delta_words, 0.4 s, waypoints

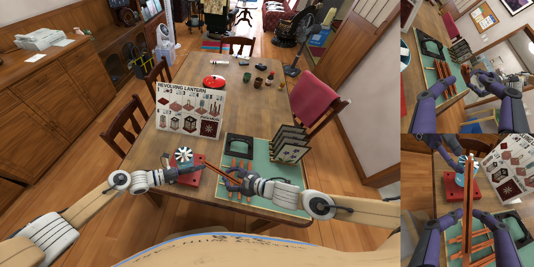R 109 605 262, -59 62 52, 48 -25 84, 12, tips 0 -14 146, 0 15 146. L -1 572 286, 94 12 32, 26 -87 -41, 43, tips 0 31 146, 0 -29 146. Base. Head -9 51. Camera 1505, 0 78 63, 100 0 0

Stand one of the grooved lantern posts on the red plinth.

R right 0 close 12t500513494i500480491 L right 17 down 3 away 6 tipnear 1 tipright 1 close 10t500495500i500505500 B500500500 E500500
